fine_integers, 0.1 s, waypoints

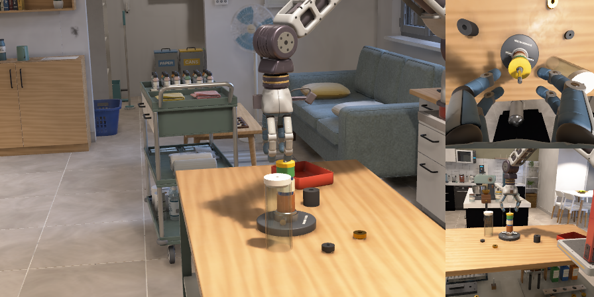R 811 307 183, 0 0 -100, 5 100 0, 60, tips 19 -39 146, 18 37 146, -18 38 147, -18 -38 147. Camera 1114 1885 572, -11 -97 -23, -99 12 -3
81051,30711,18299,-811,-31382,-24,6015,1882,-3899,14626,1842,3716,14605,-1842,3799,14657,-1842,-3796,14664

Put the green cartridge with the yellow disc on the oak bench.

81047,30715,15139,-808,-31396,-36,3734,1882,-2876,14626,1842,2247,14610,-1842,2263,14662,-1842,-2225,14668
